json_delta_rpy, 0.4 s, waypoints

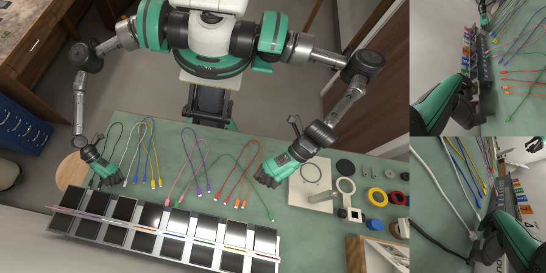R 566 -325 11, 58 0 -82, 3 100 2, 12, tips 17 27 106, 18 65 107, 6 43 74, -10 40 65, -21 39 59. L 479 285 232, 34 16 -93, -42 91 0, 14, tips 17 -26 106, 17 -67 108, 7 -44 74, -10 -40 66, -22 -39 60. Base. Camera 671 110 909, -41 -9 -91, -20 98 0

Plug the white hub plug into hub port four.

{"right": {"position": {"x": -0.9, "y": 0.2, "z": -19.7}, "rotation": {"roll": 0.1, "pitch": 0.5, "yaw": 0.0}, "grip": 0.15, "thumb": {"thumb_x": 0.7, "thumb_y": -1.2, "thumb_z": 0.9}, "index": {"index_x": -0.1, "index_y": 2.6, "index_z": 0.5}, "middle": {"middle_x": 0.0, "middle_y": 0.1, "middle_z": 0.8}, "ring": {"ring_x": 0.0, "ring_y": 0.1, "ring_z": 1.1}, "little": {"little_x": -0.5, "little_y": 0.1, "little_z": 0.4}}, "left": {"position": {"x": 0.0, "y": 0.0, "z": 0.1}, "thumb": {"thumb_x": 0.5, "thumb_y": 0.9, "thumb_z": 0.4}, "index": {"index_x": -0.1, "index_y": 0.2, "index_z": 0.0}, "middle": {"middle_x": -0.8, "middle_y": 0.6, "middle_z": -0.7}, "ring": {"ring_x": 0.0, "ring_y": 0.1, "ring_z": 0.0}, "little": {"little_x": 0.5, "little_y": 0.1, "little_z": -0.8}}}
